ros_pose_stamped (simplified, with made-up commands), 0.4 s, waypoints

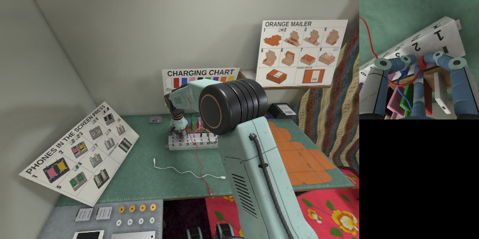R 511 139 97, -7 -12 -99, 89 43 -12, 14, tips 0 -14 145, 16 9 145, -11 6 144. Base. Camera 55 201 695, 70 -8 -71, -12 -99 0
pose: {position: {x: 0.5111, y: 0.1391, z: 0.0972}, orientation: {x: 0.528, y: 0.846, z: -0.071, w: 0.001}}
gripper: {position: 0.0140}
thumb: {thumb_x: 0.0000, thumb_y: -0.0141, thumb_z: 0.1451}
index: {index_x: 0.0162, index_y: 0.0088, index_z: 0.1445}
middle: {middle_x: -0.0110, middle_y: 0.0057, middle_z: 0.1439}
base: {forward: 0.0000, left: 0.0000, turn_left: 0.000}

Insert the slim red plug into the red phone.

pose: {position: {x: 0.5106, y: 0.1382, z: 0.1045}, orientation: {x: 0.528, y: 0.846, z: -0.072, w: 0.001}}
gripper: {position: 0.0340}
thumb: {thumb_x: 0.0000, thumb_y: -0.0245, thumb_z: 0.1466}
index: {index_x: 0.0221, index_y: 0.0128, index_z: 0.1470}
middle: {middle_x: -0.0221, middle_y: 0.0126, middle_z: 0.1468}
base: {forward: -0.0001, left: 0.0001, turn_left: 0.000}
